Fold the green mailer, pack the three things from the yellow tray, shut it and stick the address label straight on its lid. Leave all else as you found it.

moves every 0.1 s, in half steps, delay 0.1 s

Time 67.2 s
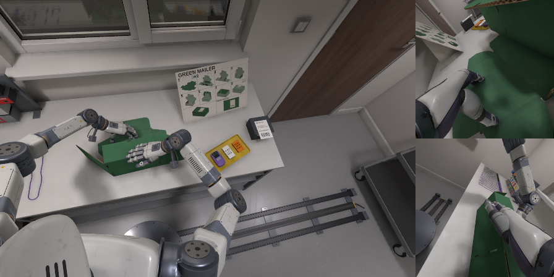C563 R463730328488598487401487496031t555604574i527643597m505656599r483648594l460622586e546700280 L418759368506599488402504479096t515508624i521397625m503393625r487393621l472396602e363675307

Lt501500499
Rm498492509r495490510 Lm498501501
Rr495489510l500499501 Lt502499500
Rr495489510
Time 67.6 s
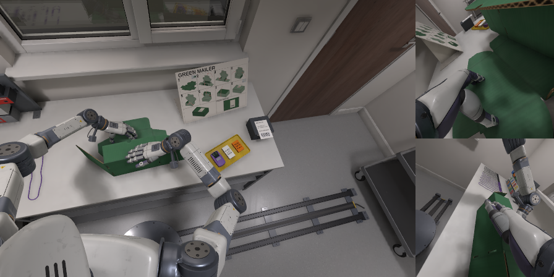C563 R463730328487598487401487496030t555604574i527643597m505655600r483646596l461621588e546700280 L418759368506599488402504479096t515509623i521397625m503393625r487393621l472396602e363675307

Rm497493507r495490510 Lt502498501
Rm497493507r495489510
Rm497493507r495489511l500500499 Lm499501501
Rl499502497
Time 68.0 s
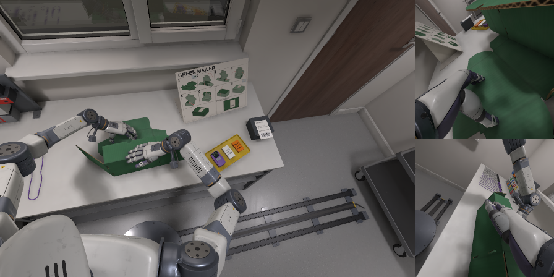C563 R463730328487598487401487496030t555604574i527643597m505654601r483645597l461620588e546700280 L418759368506599488402504479096t515509623i521397625m504393625r487393621l472396602e363675307

Rm497493507r495489511 L497520499
Rr495490510
Rm497493507l500501499
hold
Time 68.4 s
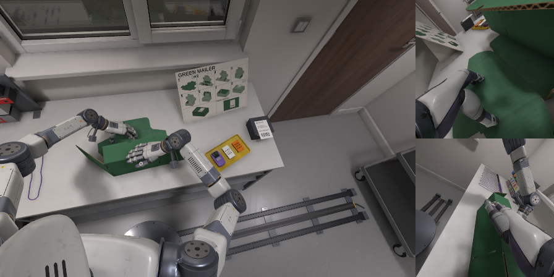C563 R463730328487598487401487495030t555604574i527643597m505653602r483645598l460622586e546700280 L418759368506599488402504479096t515509623i521397625m504393625r487393621l472396602e363674307

Rm497493508
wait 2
Lt503499501
hold
R503524503493504485500 Lt501493503i500503501m499506501r500505500l500503502
R501524497489506485500m496493507 Lt500484501i500511500m500512500r500513500l500509505
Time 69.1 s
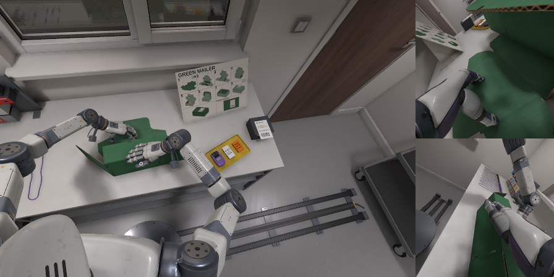C563 R463730328487598487401487495030t555604574i527643597m505654602r483645598l460623585e546700280 L418759368506599488402503479096t515508624i521397625m504393625r487393621l472396602e363674307

R502524493484510484500 Lt500491501r500512500
R502524489482512485500 Lt500499500i500509499m500513500r500512500l501509504
R502526487480512486500m496492508 Li500510500m500515501r500513500l501510503
R502526487480512484500 Li500512500m500515501r500512500l500510502
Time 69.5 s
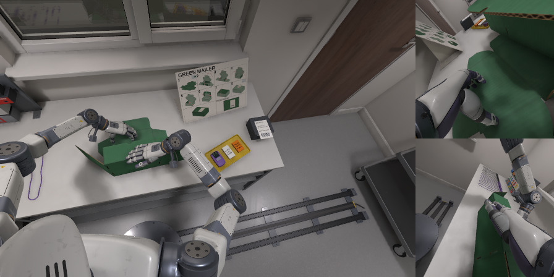C563 R463730326487598482401487499030t555604574i527643597m505653602r483645598l460623585e546701280 L418759368506599488402503478091t515509623i521409625m504396624r487407621l472405607e364674307

R502524487480512484500r494490509 L493516498t500497501i500505500m500515502r500506500
R501524491484510484500m495493507 L486494496i500504500m500514502r500505500l500505500
L476468491497498503500m500514501r500504500
R500524500492504484500 L451456479498494501500m500512500
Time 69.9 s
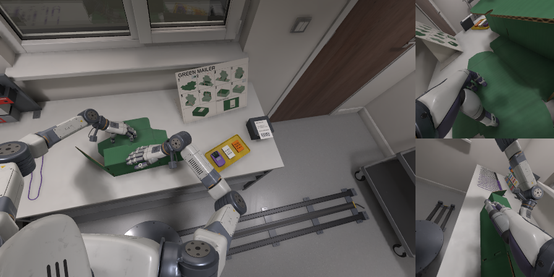C563 R463730323486596474401487506029t555604574i527643597m505653602r483646596l460623585e547701278 L417758367505599488402502478079t515508624i521419626m504410626r487418621l472417609e360672307

Rm494493507 L422458463499492498500t500491502i500503500m500500499e409456461
Re489502506 L399470452499490496500t501473501i500512498m500503499
R501524497r494489511 L395474451499490492500t500491500i500500499m500505500
L393482452498492488500t500496498i500496500m500505500
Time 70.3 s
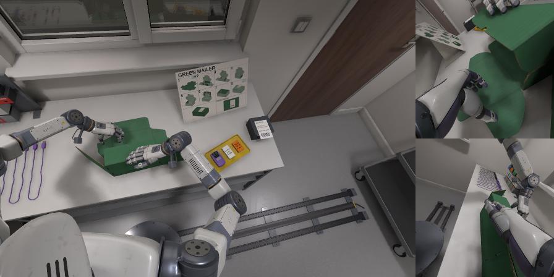C563 R463730323486596474401487506029t555604574i527643597m505653602r482645597l460623585e546702278 L402750359507599488404504473054t515491626i521427625m504416625r487420621l473418609e341665296

L392488454494492483500t500497499m500503501
Rm494494507 L390494457492492477500t500492500i500504500m500502500
Rr494488511 L389498457493494473500t501475497i500514498m500508499
L388500456492494471500t500496499i500501500m500501500
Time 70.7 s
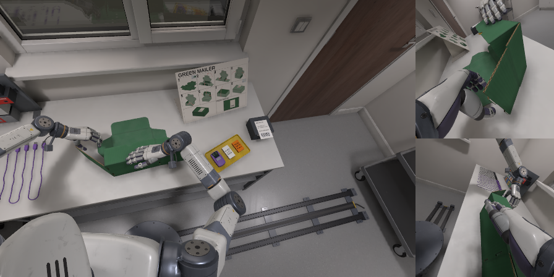C563 R463730323486596474401487506030t555604574i527643597m505653602r482646597l460623585e546702278 L384747350518597487406513468051t515488625i521422625m504420625r487420621l473418609e331664285

Rm494495505 L390500455490494470500t500504500i500493501m500498501
L414502453487492468500m500496501
Rr495488511 L447502450483492468500
Rm495494506 L480504448478490467500
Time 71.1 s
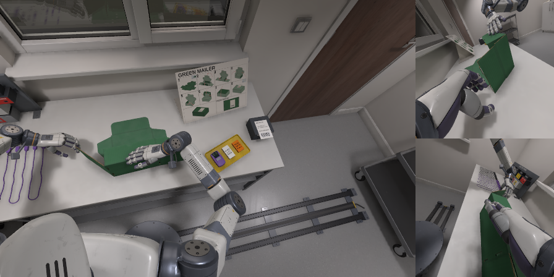C563 R463730323486596474401487506030t555604574i527643597m504654602r482645597l460623585e546702278 L364746340539590483413531462047t515484624i521422625m504421626r487420621l473418609e327667276

Rr495487512 L504504450476488468500
Rm495493506 L517504450475488468500
L522504452476490468500
L515504470484494478500
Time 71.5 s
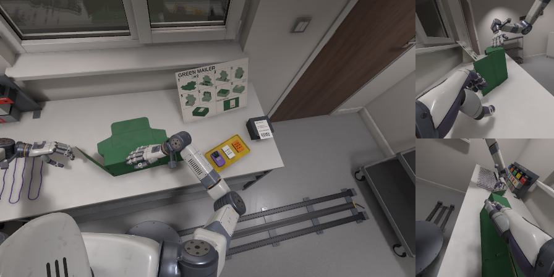C563 R463730323486596474401487506030t555604574i527643597m504653602r482645597l460623585e546702278 L364745329560576474424543450049t515485624i521421626m504421626r487420621l473418609e326671272

Rm495492508 L509504489
Rr495487513
hold
hold
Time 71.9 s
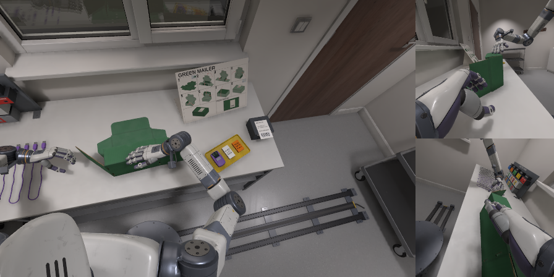C563 R463730323486596474401487506029t555604574i527643597m504653602r482646597l460623585e546702278 L366745325568568471430546445049t515485624i521421626m504421626r487420621l473418609e326673270

R504524494r495487512 L522504516490496495500
R506524492m496492508r495488511 L548504530481492487500
L565506541478492484500
Rr496487512 L563508542480492486500
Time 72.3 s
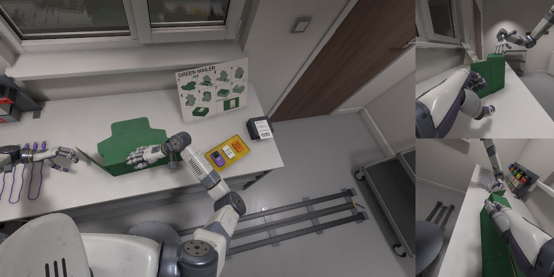C563 R463730323486596475401488506029t555604574i527643597m504653602r482645597l460623585e546702277 L371745327571563469433545441049t515485624i521421626m504421626r487420621l473418609e328675272

L559514543489490487500
Rm496493508 L555518545497488486500
Rr496486513 L553516543503484484500
Rm496494507 L555510543504482482500
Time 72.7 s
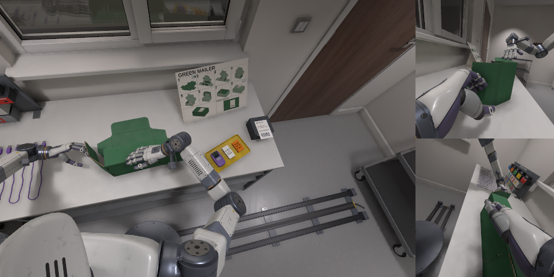C563 R463730323487596475401488506029t555604574i527643597m504653602r482645597l460623585e547702277 L384747336580552470444548432048t515485624i521421626m505423625r487420621l473418609e338683278

L555506536505482484500m499498500
L559504531504484486500
L559502524499484492500i500497500
L557498519493486498500e496498493
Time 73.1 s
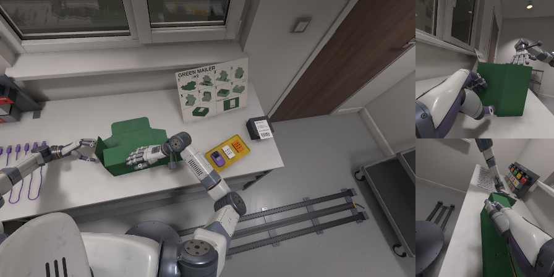C563 R463730323487596474401488506030t555604574i527643597m505653603r483645597l460623585e547702277 L394747343587545481456555429048t515485625i521423625m504421625r487420621l473418609e341688278

L546496510484488508500i501496500e476478491
L531494504474490517500i501496500
Rm495494506r495485513 L521494499468490524500i501496500
L519494500468492525500
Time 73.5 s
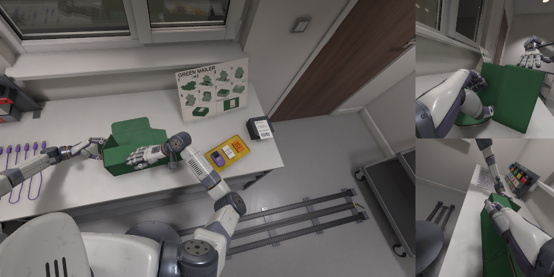C563 R463730323487596474401488506030t555604574i527643597m505653603r483645597l460623585e547702277 L404746345586547483461542418050t515485625i521421625m504421625r487420621l473418609e336682276

L519496500468492525500
Rm495495505 L522496501468492525500i500498501
Rr494485513 L523496499467494526500
L523498499470500525500
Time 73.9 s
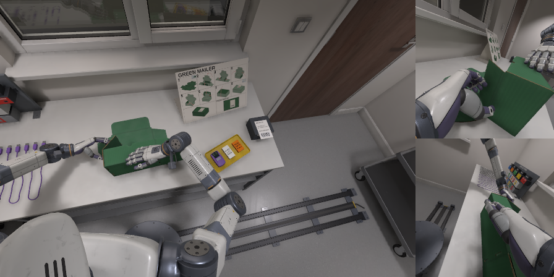C563 R463730323487596474401488506029t555604574i527643597m505653603r483645597l460623585e546702277 L407745344580556477461519410050t515485625i521419625m504421625r487420621l473418609e331675277

Rm495495505 L521500499482514521500i500501500
L518504498494530513500
Rm495495504 L518506496499540509500i500502500
Rr494485514 L517506494502542506500i500502500
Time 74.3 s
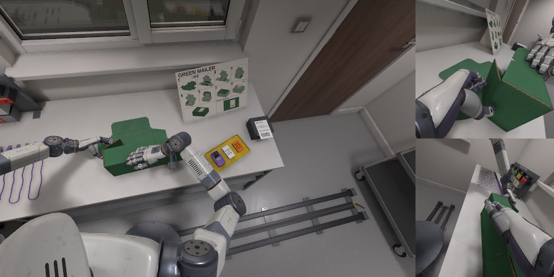C563 R463730323487596474401488506029t555604574i527643597m504653602r483645597l460623585e546702277 L410745343567563461450501414051t515486624i521418626m504420625r487420621l473418609e334667287

L517506494504542505500i500503500
Rm496494506 L516506492504542505500
L520508489504544505500
L520510483506544504500i501502500
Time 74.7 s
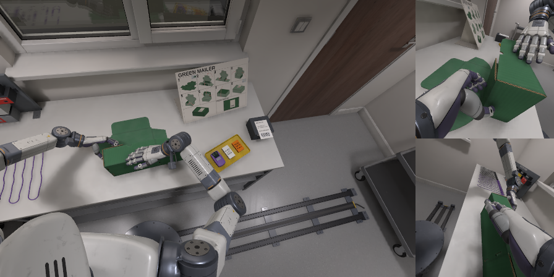C563 R463730323487596475401488506029t555604574i527643597m504653602r482645597l460623585e547702277 L413746341551567446428500431051t515486624i521420626m504420625r487420621l473418609e341667295

L518510479506544504500
Rm496494507 L518510477505540503500
Rr494484514 L512506485503528501500
Rm496495506
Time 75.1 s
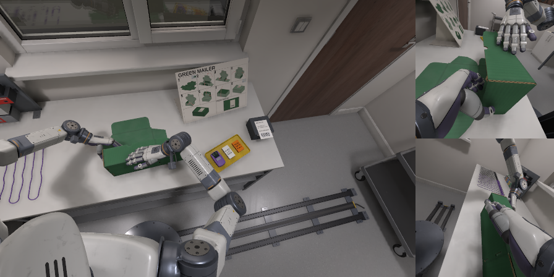C563 R463730323487596475401488506029t555604574i527643597m504653602r482645597l460623585e547702277 L415747337535570438413500451051t515487625i521421626m504420625r487420621l473418609e346667300

Rm496495505r494484515
L502504499
L502504499t500498500
Rm496496505r494485514 L501504496497506497500t500499500m500505500r500505500l500505500
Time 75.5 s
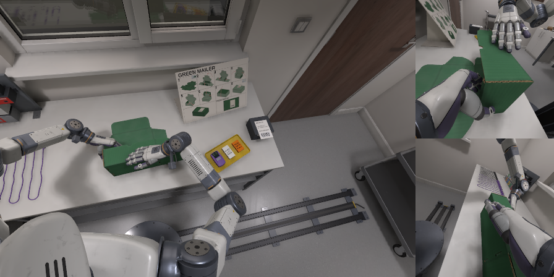C563 R463730323487596475401488506029t555604574i527643597m504653602r483645597l460623585e547702277 L416747336532570436411500455051t515487625i521421626m504420625r487420621l473418609e348667301

Rr494485513 L499504490494518494500
Rm496496505 L497506486490526491500m500505500r500505500l500504500
Rm496496504 L497506484490530489500m500505500r500505500l500505500
Rr494483514 L495506485492524490500m500505500r500505500
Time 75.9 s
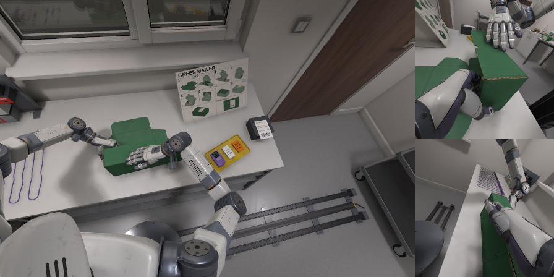C563 R463730323487596475401488506030t555604574i527643597m504654602r483646597l460623585e547702277 L415747334526566430406502466047t515486625i521421626m504426625r487426621l472423609e351669303

Rm496495505 L496506487497516492500m500505500r500505500l500505500
Rm496497503 L494506487501510496500t500501500m500505500r500504500l500505500
Rr494483514 L494506489503508497500t501491499i500504499m501502499r500501500l500502500
Rr494485514 L492508490503508497500t502475495i499513498m501505498
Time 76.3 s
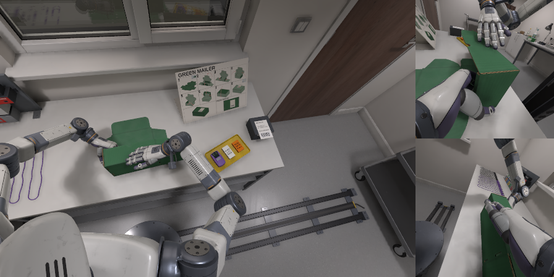C563 R463730323486596475401487506029t555604574i527643597m504652604r482644598l460623585e546702277 L414748331522565427403506476044t515486625i521422626m503431625r488432621l472430609e355672304

Rm496498501 L492508490505508496500t503462488i499520496m501509497l500499500
Rm496498501r494484514 L494506494t503467487i499519495m500509497
Rm496498501 Lt503475490i500517496m500510498r500502500l500502500
Rm496498500r494484513 L506500504t503479491m500509498r500507500l500507500
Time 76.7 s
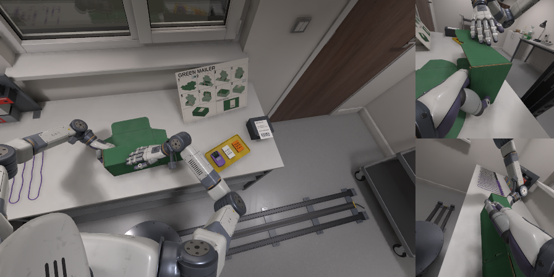C563 R463730323486596475401487506029t555604574i527643597m504652604r482644598l460623585e546702277 L412749328519566428402508481005t516460619i520439622m504440622r487431621l472429609e354672303

Rm496500498 L506500506499498498500t503480491i500511497r500507500
Rm496500498r494485513 L506500506499496498500t504475488i499514495m500510497r500508500l500508500
Rm496498499 L504502505t504474487m500510497r500507500l500506500
Rm497500498 L504502507499496498500t503473487i499514495m501511497l500505500
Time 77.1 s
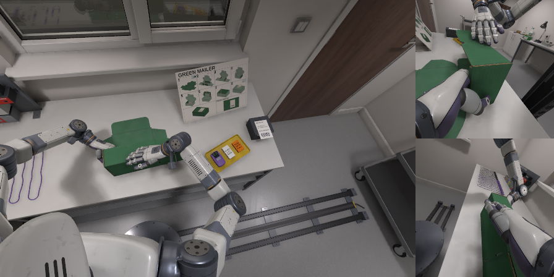C563 R463730323487596475401488506030t555604574i527643597m503654600r483646596l460623585e547702277 L412749329521566428403509479003t516460620i521441623m504443623r487440622l472438609e354672303

Rm498502497 L504502507499494498500t504472486i500515495m501512496r500504500l501504500
Rm500499502 L503502508m501512495
Rm501500501r493482516 L502504506500494500500
Rm503502499 L502504506t503472485i498515494r501506498
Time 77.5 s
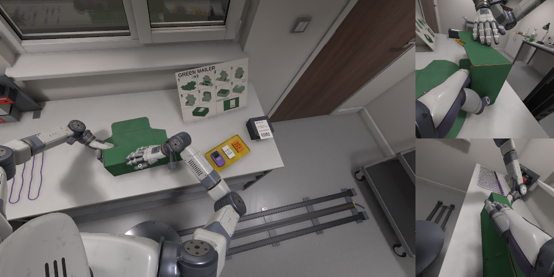C563 R463730323487596475401488506030t555604574i527643597m501654599r483646596l460623585e547702277 L412749329524566429403510477003t517460621i522441624m504443625r487444622l473443609e353672302

Rm503499503 L502504506499494498500
Rr493481517 L500504506
L501504508500494500500m500513494
L501504508
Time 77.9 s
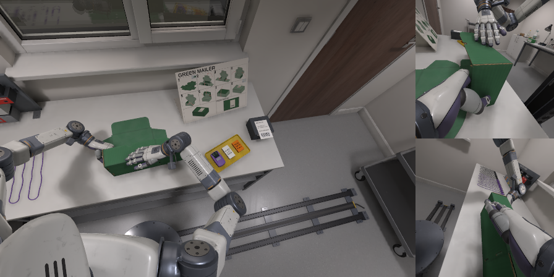C563 R463730323487596475401488506030t555604574i527643597m504655600r483646596l460623585e547702277 L412749329526566429404511475003t517460621i520442624m504443625r488445622l473443609e352672301

Rm501498502r492481517 L501504508500496500500
Rm501498503r492480517
Li500514494m502513493
Rr492480517
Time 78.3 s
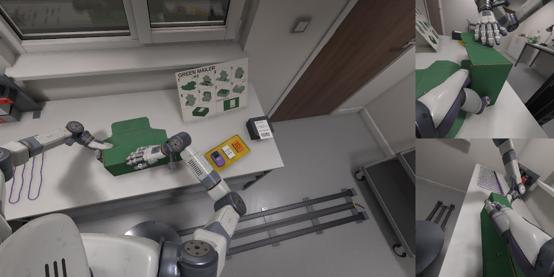C563 R463730323487596475401488506030t555604574i527643597m504654601r483646597l460623585e547702277 L412749329527566430404511474003t517460621i521442624m504444625r488445622l473443609e352673301

R504518499m501498503r492480517
R508482497491502486500
R520446495490504489500m500499501 Lt502472485i499513494m500514492r500504498
R554452492486506496500m500501498
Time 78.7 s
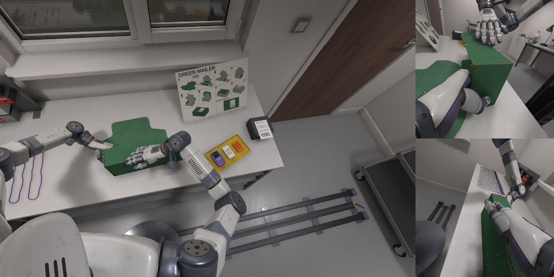C563 R464727322489596473401490507029t555604574i527643597m505653603r478638604l460623585e547701278 L412749329527565430404511473003t517460621i522442624m506443625r488445622l473443609e352673301

R589482483482508504500r498489507 L499502503503498501500
R611506477480510511500m500503497r505509493 L499498492514500504500
R612512477482510515500r506515489 L499494484529502505500
R611514477482510515500r506514489 L499490479537504504500t501473486m498515491r501505498
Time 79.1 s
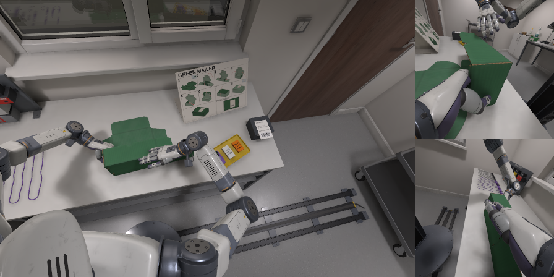C563 R481723319482592464402486513030t555604574i527643597m505653603r478631610l460623585e557698272 L412749329526570433404512475003t517460621i522441624m507443625r487445622l473443609e350672300

R608514476482510515500m500501498r503510491 L497490478539504504500
R606516470484510516500m500500499r502506494 L499490477542504505500
R596522459492510515500m500499500 L498492475542504505500i498515494m497515491r500501500
R559534438508510510500 L498494475539506504500
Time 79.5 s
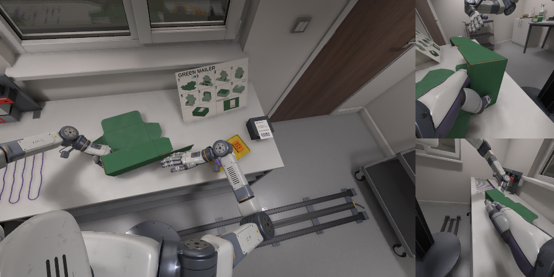C563 R502725313469584456405477522030t555604574i527643597m505654601r482644599l460623585e569694259 L412747325522586455403515481002t519460621i522440624m507444624r488448620l473443609e339664294

R519544418523510505500 L498496475539506504500
R483548411534508501500 L498498475539508504500t498472486i500519493m504514493r500503499l500502500
R466548412537508498500 L495500474541508503500
R459546417539508497500 L495502474539508504500
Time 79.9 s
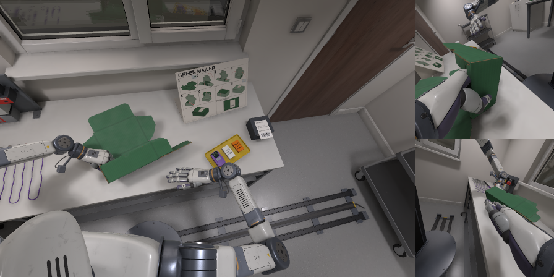C563 R505734298464589473408470524029t555604574i527643597m505653602r482645598l460623585e577690237 L412746321518596478402516490001t520459621i520439625m503447623r488450620l473444609e331659287

R457546417539506497500 L495506474540508506500
R457544417539506497500 L495508474539508508500t496472485m501515491r501502499
R460542425537506498500 L495510474539506508500
R475526451523504499500 L494514475539506508500e489472493
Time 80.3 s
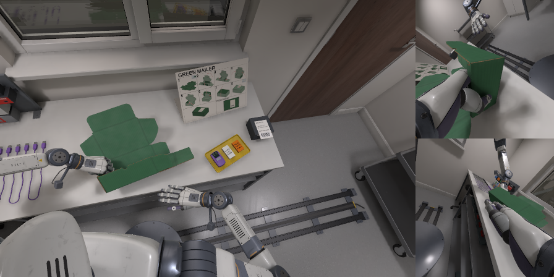C563 R496744281465594503408465519029t555604574i527643597m505653601r483645598l460623585e576686211 L411746316513599508401513501001t520459622i521440625m504446624r488451620l473445609e325655280

R489512480508502499500 L494514477537504509500e500462513
L497514480530504507500t495472485r499500500e500480506
L501510485520502504500e492508484
L499510485516500503500e485530463
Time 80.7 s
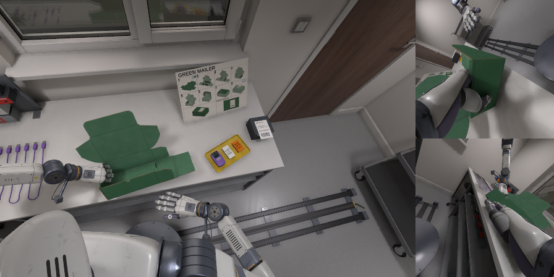C563 R495746278465593507408464518029t555604574i527643597m505653602r483645598l460623585e575685208 L411748313509596527400508506001t519459622i521440625m503446623r488451620l473445609e324650280

L498508488516500503500t494473486m502516491r501502500
L496510487521502506500
L496512487525502506500
L495514485530502507500
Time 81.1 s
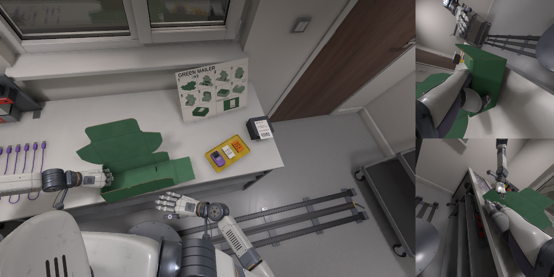C563 R495746278465593507408464518029t555604574i527643597m505653602r483645598l460623585e575685208 L410749311507592539400504507001t518460622i521440625m503446624r488450621l473445609e321657271

L497512486527502504500
L496512489522500503500e496536444
L501510491520502502500t494472485m502517489r500502499e501542441
L499508490518502502500e504546429
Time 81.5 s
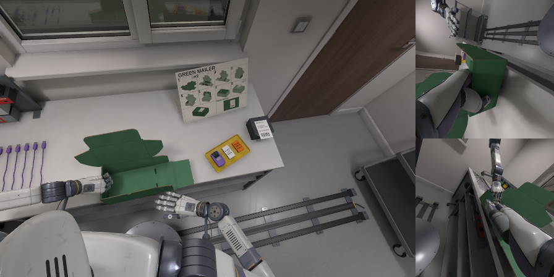C563 R495746278465593507408464518029t555604574i527643597m505653602r483645598l460623585e575685208 L409751309504584554400499508001t518460622i521440625m503446624r488450621l473445609e320666259

L499510490520502502500e509550419
L496510489520502504500t493473486i499517493m500517490e514550409
L496512489523502505500e519550407
L494512487521500506500e521542413
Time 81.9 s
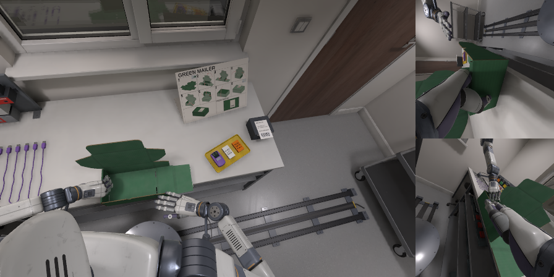C563 R495746278465593507408464518029t555604574i527643597m505653602r483645598l460623585e575685208 L409752307503576565401496510002t518460622i522441625m505445624r488449621l473445609e321675244

L493510492e515526444
L494512496505498503500e508512474
L495514497503500501500e505506490
hold
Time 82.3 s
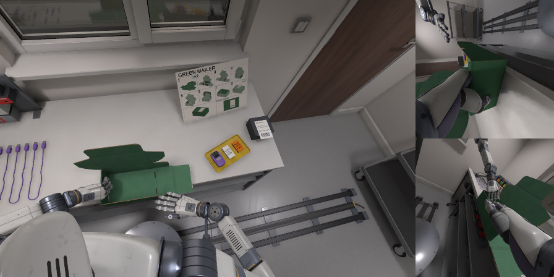C563 R495746278465593507408464518029t555604574i527643597m505653602r483645598l460623585e575685208 L409752306502572570401494509002t518460622i522441625m505445624r488448621l473445609e324680233

Li498516493m500517489r501504498
L497512497
hold
Lr501505497
R497498499
